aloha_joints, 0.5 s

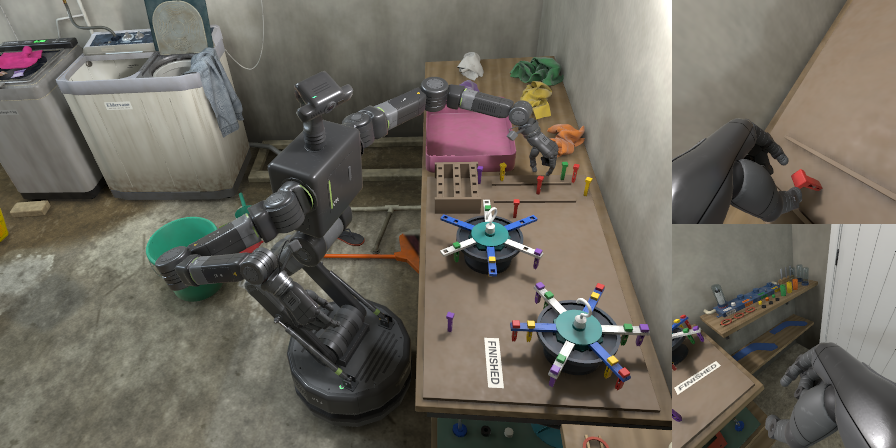R joints 107 127 -83 136 88 -57 66, 301 -436 271, 44 48 -76, 75 -66 1, 23, tips 14 20 124, 15 74 125, 7 43 74, -10 41 66, -21 40 60. L joints 96 68 -102 64 104 -46 -16, 565 529 117, 0 0 -100, -99 13 0, 17, tips 15 -24 125, 15 -70 126, 6 -43 74, -10 -40 66, -21 -39 60. Torso joints 288. Base. Camera 862 -1132 1352, -44 61 -66, 86 50 -12
[1.669, 1.179, -1.781, 1.124, 1.821, -0.806, -0.273, 0.18, 0.015, -0.024, 0.125, 0.015, -0.070, 0.126, 0.006, -0.043, 0.074, -0.010, -0.040, 0.066, -0.021, -0.039, 0.060, 1.868, 2.213, -1.441, 2.365, 1.532, -1.000, 1.159, 0.24, 0.014, 0.020, 0.124, 0.015, 0.074, 0.125, 0.007, 0.043, 0.074, -0.010, 0.041, 0.066, -0.021, 0.040, 0.060, 0.288, 0.000, 0.000, 0.000]

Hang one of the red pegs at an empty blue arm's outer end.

[1.626, 1.168, -1.780, 1.112, 1.825, -0.769, -0.268, 0.18, 0.015, -0.024, 0.125, 0.015, -0.069, 0.125, 0.006, -0.043, 0.074, -0.010, -0.040, 0.066, -0.021, -0.039, 0.059, 1.868, 2.213, -1.441, 2.365, 1.532, -1.000, 1.159, 0.25, 0.014, 0.020, 0.124, 0.015, 0.074, 0.125, 0.007, 0.043, 0.075, -0.010, 0.041, 0.066, -0.021, 0.040, 0.060, 0.288, 0.000, 0.000, 0.000]
